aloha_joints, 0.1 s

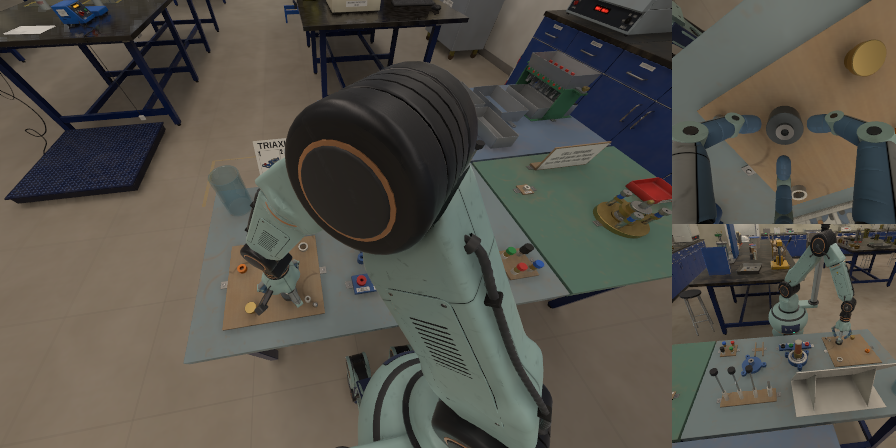R joints -45 28 120 -12 27 24, 278 302 38, 0 1 -100, 86 51 0, 56, tips 0 -36 138, 31 18 138, -31 18 138. Torso joints 272. Base. Camera 44 198 683, 56 -9 -82, -16 -99 0
[-0.781, 0.485, 2.087, -0.202, 0.476, 0.425, 0.40, 0.000, -0.036, 0.138, 0.031, 0.018, 0.138, -0.031, 0.018, 0.138, 0.272, 0.000, 0.000, 0.000]

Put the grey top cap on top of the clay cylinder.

[-0.778, 0.508, 2.085, -0.209, 0.455, 0.429, 0.40, 0.000, -0.036, 0.137, 0.032, 0.018, 0.138, -0.032, 0.018, 0.138, 0.272, 0.000, 0.000, 0.000]
